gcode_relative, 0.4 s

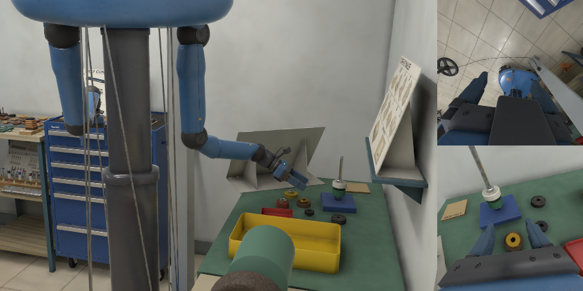R 136 -664 915, -36 -79 -50, -91 41 0, 64. L 523 199 998, 0 0 -100, 0 -100 0, 94. Base. Camera -1531 -89 1568, 95 -13 -28, -13 -99 2

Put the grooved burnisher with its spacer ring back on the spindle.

T1 G91 G1 X2.2 Y76.5 Z-30.5 A0.1 B0.0 C-10.0 S73.7
